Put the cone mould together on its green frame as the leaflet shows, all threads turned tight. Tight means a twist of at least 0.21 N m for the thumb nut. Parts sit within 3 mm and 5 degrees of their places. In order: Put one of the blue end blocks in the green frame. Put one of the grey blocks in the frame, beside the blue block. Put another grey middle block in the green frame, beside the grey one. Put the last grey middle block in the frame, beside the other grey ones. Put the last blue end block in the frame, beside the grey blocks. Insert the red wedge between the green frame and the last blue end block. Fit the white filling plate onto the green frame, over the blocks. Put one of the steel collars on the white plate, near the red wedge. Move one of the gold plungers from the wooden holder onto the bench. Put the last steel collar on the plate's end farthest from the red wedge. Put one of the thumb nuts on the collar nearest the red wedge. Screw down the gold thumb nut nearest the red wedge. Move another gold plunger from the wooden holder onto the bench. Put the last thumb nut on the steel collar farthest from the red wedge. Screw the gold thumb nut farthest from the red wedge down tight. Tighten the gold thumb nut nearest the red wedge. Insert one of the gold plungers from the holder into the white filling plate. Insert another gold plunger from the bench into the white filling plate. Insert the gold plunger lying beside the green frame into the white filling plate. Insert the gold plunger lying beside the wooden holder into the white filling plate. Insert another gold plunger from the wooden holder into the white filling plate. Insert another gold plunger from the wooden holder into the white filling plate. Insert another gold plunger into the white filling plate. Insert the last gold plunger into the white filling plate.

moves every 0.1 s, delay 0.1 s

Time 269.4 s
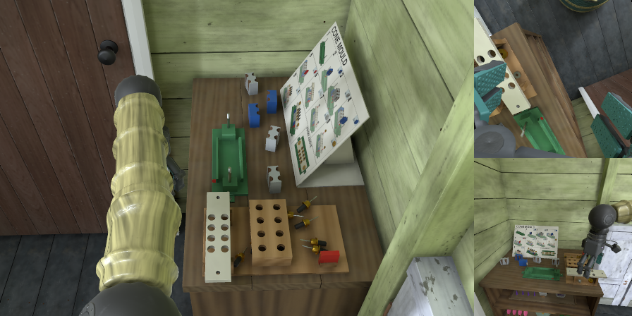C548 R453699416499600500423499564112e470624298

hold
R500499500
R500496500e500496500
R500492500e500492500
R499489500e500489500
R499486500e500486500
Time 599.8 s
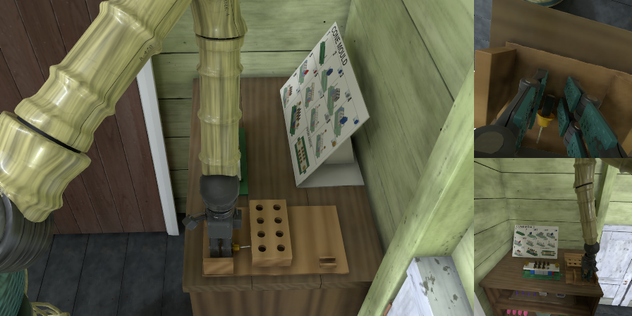C548 R490750405500600500502500600025e486576433

Re501504501
hold
hold
R500503500500500501490
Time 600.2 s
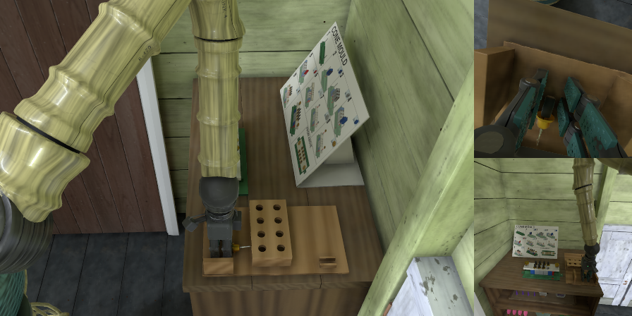C548 R490751405501600500502500600025e485577434

R500503500500500501490
R500503500499500501490
R500503500499500500492
hold
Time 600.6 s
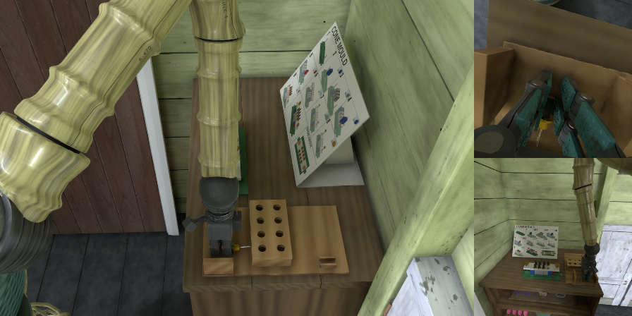C548 R490751405500600500502500600015e485577434

R500502499500500501500
R499500499
R495493499
R492485501497496500500
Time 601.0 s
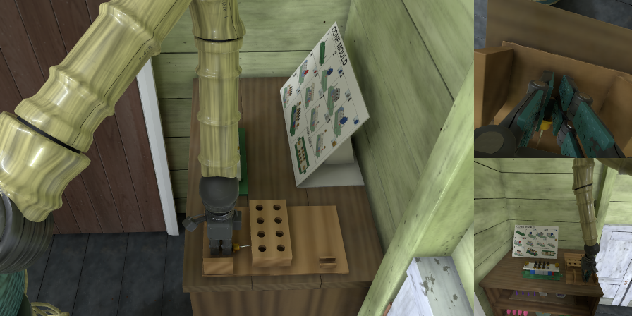C548 R490751405500600500502500600011e485577434

R490478503491487501500
R491474505485477502500
R496474508480470503500
R501475512478466503500
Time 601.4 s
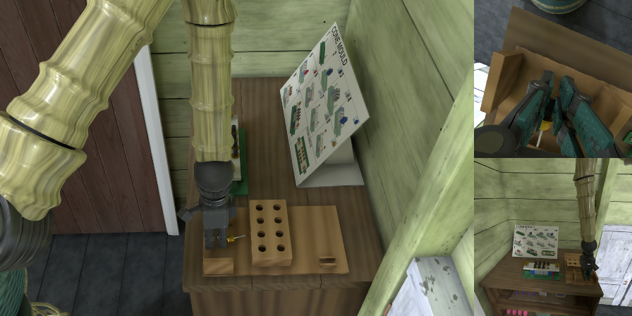C548 R486743406499599488484511598011e481567430

R503476516477464502500
R503478518477464501500
R501479521476464501500
R501481522475465501500e475509527
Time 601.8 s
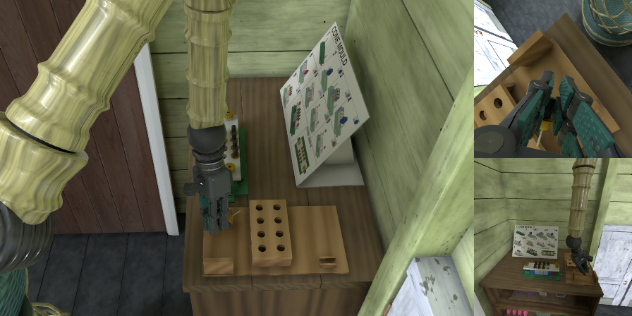C548 R487733412509590458439538569011e482562425

R502483523475465500500e467513533
R502485525476465499500e459515536
R500486528476466498500e453516537
R499486530476467497500e448518537
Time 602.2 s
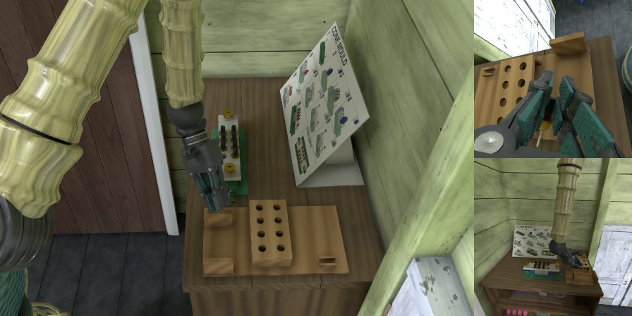C548 R488725421535572440416553514011e469566437

R499487530476467495500e445520535
R500488531476467494500e443522532
R499489533476468493500e442524529
R499490535476469492500e441525526
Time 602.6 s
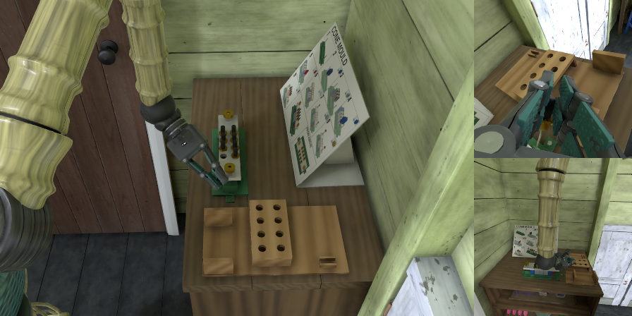C548 R488720434567547443426551456011e447574452

R499491535477470490500e457527521
R499492535478470488500e479528516
R500494535479470486500e501530513
R501496535481471484500e506533512
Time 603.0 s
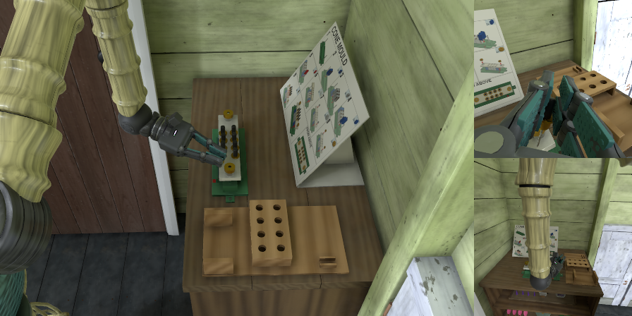C548 R488715449592520467462535414011e430584461

R501498534482472482500e497537514
R499502530484473481500e477541516
R499506523487476482500e467544516
R499511516490481485500e484542512
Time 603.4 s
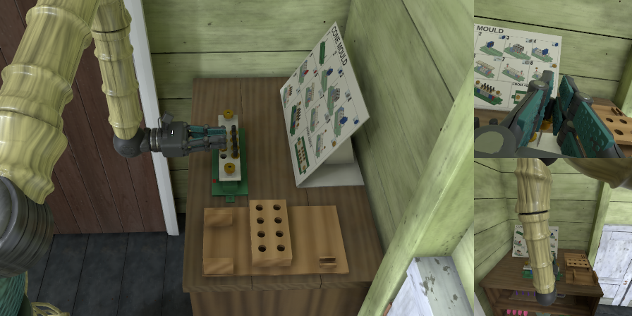C548 R489714464600492504505513401011e428599466

R500518508495488490500e508539507
R502524501498494495500e511534505
R502523499e504526504
R500516500e503518502
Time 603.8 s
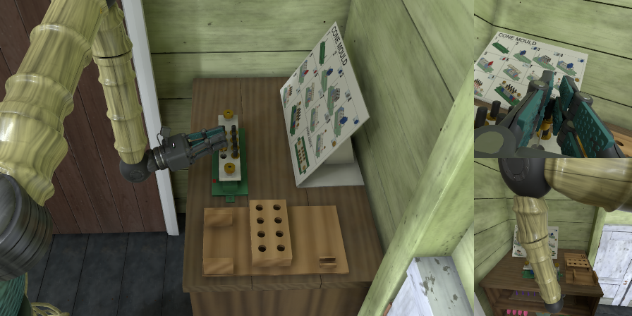C548 R489721468594478525525500403011e426616470

R499508499e502508501
R500502499
hold
hold
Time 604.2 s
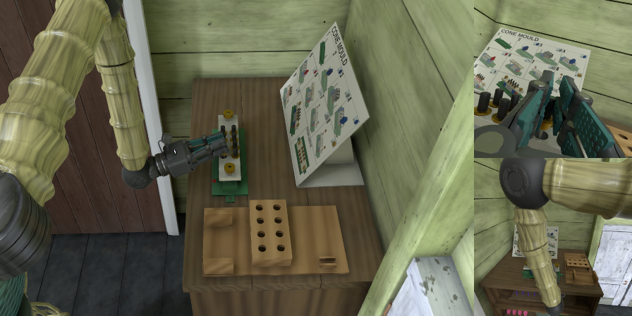C548 R489725468594478525526500403011e427620471

R499501499
R499503499
R499504499
R499505499
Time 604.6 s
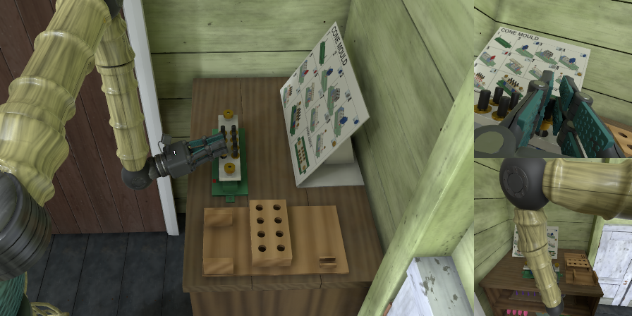C548 R488726468594478525526500403011e427621471

R500505500
R500505500
R500505500
R500506499
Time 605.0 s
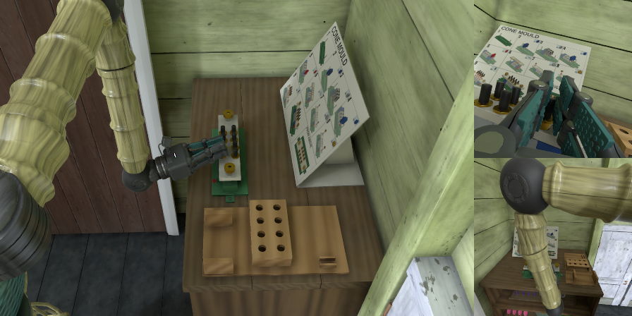C548 R488728468594478525526500403011e426623471

R500505500
R500505500
R500504500
R500500500
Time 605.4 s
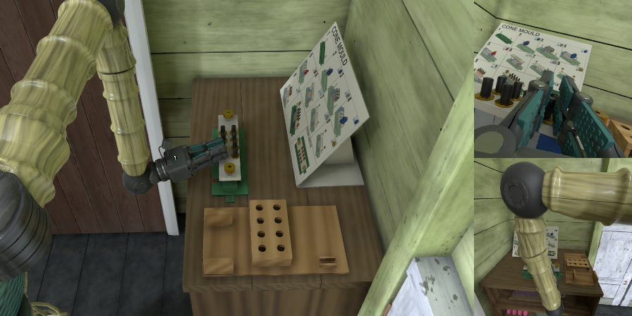C548 R488731468594477525526500403011e426626471

hold
hold
hold
hold
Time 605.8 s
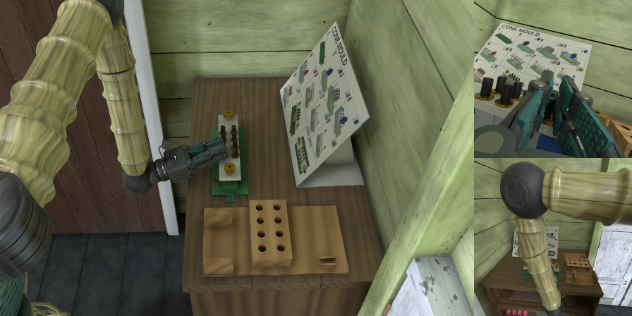C548 R488730468594478525526500403011e426625471

hold
R500500499500500500510
R500500499500500500505
hold
R494500499
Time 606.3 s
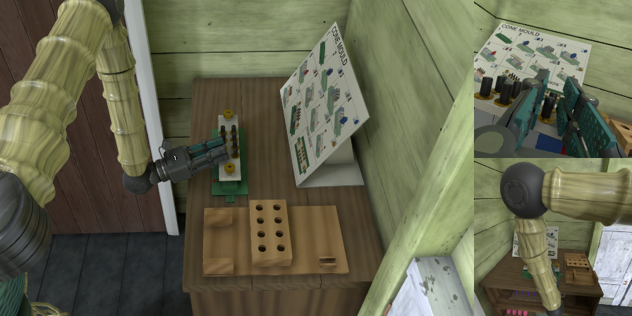C548 R488731468594478525526500403020e426626471

R487499497
R477496493
R468491491e485494500
R462484490e483487499
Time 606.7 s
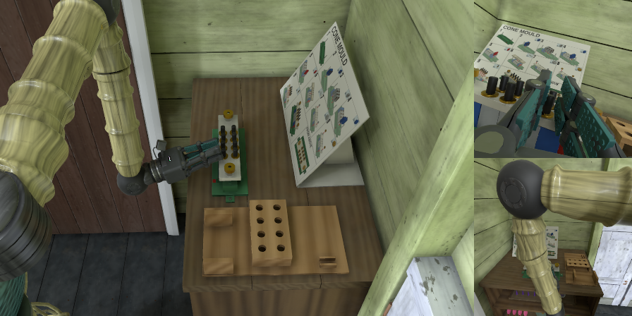C548 R483730466594478525526500403016e423625472

R461478489e479482498
R468480491e481484498
R479487494e488489499
R490494497
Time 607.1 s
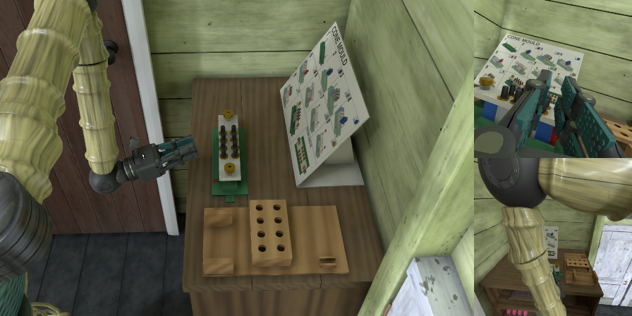C548 R467723462594478526526500403017e415618471

hold
hold
hold
hold
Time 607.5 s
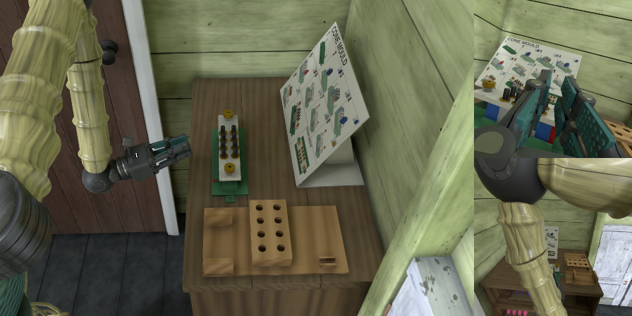C548 R465721462594478525526500403017e413617471

hold
hold
hold
hold
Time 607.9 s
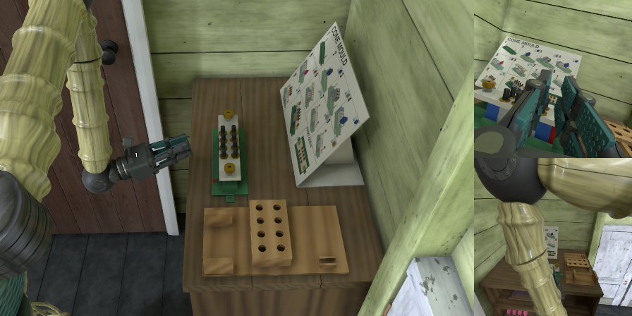C548 R465721462594478525526500403017e413617471

hold
hold
hold
hold
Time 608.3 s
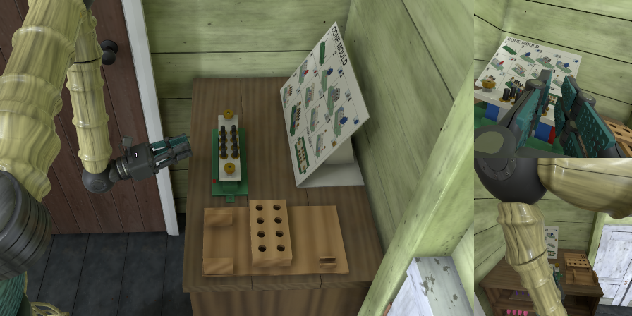C548 R465721462594478525526500403017e413617471

done
